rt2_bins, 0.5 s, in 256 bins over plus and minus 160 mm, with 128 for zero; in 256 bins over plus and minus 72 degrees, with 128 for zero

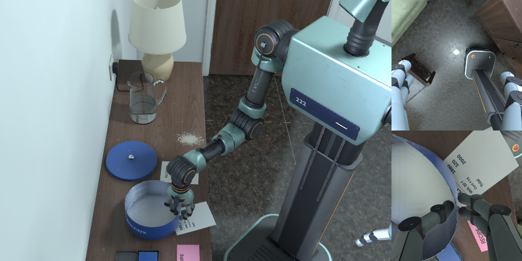R 455 -237 872, 0 0 -100, -42 91 0, 5, tips 0 -13 145, 12 10 147, -12 10 147. L 411 363 1284, 0 0 -100, 0 -100 0, 126, tips 0 75 145, 12 -74 147, -12 -74 147. Camera 1075 334 2149, -53 -45 -72, -69 72 6

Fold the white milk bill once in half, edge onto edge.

0 128 128 128 128 128 128 255 128 143 120 128 116 122 128 116 122 128 128 128 128 128 128 0 128 128 128 128 128 128 128 128 128
